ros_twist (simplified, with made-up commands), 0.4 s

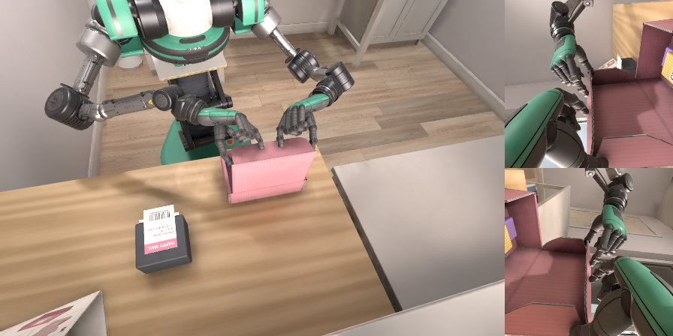R 639 -14 955, 88 12 -46, 1 96 27, 48, tips 15 3 124, 15 89 125, 6 43 74, -10 40 66, -21 39 60. L 663 116 956, 79 -41 -46, 31 91 -27, 48, tips 15 -3 124, 15 -89 125, 7 -44 75, -10 -40 66, -21 -39 60. Base. Camera 963 -161 1447, -47 25 -84, 39 92 5

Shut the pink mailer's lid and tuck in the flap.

right_twist: {linear: {x: -0.027, y: 0.007, z: -0.012}, angular: {x: -0.05, y: 0.01, z: 0.06}}
right_gripper: {position: 0.032}
right_thumb: {thumb_x: -0.001, thumb_y: 0.004, thumb_z: -0.001}
right_index: {index_x: 0.000, index_y: -0.003, index_z: 0.000}
right_middle: {middle_x: 0.000, middle_y: 0.000, middle_z: 0.000}
right_ring: {ring_x: 0.000, ring_y: 0.000, ring_z: 0.000}
right_little: {little_x: 0.000, little_y: 0.000, little_z: 0.000}
left_twist: {linear: {x: -0.027, y: 0.003, z: -0.012}, angular: {x: 0.03, y: 0.00, z: -0.08}}
left_gripper: {position: 0.032}
left_thumb: {thumb_x: 0.001, thumb_y: -0.002, thumb_z: 0.000}
left_index: {index_x: 0.000, index_y: 0.000, index_z: 0.000}
left_middle: {middle_x: 0.000, middle_y: 0.000, middle_z: 0.000}
left_ring: {ring_x: 0.000, ring_y: 0.000, ring_z: 0.000}
left_little: {little_x: 0.000, little_y: 0.000, little_z: 0.000}
cmd_vel: {linear: {x: 0.000, y: 0.000}, angular: {z: 0.000}}
